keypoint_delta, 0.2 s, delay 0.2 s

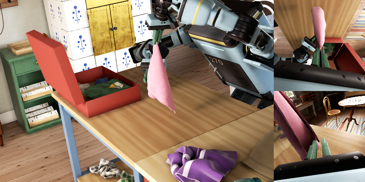R -21 628 1662, -33 35 -88, -94 -1 34, 15. L 30 438 1600, -26 90 35, -93 -12 -35, 3. Base. Camera 791, -4 38 93, 99 11 0

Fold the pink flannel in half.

R477500503544502495531502486 L500500500504500502496499498 B500500500
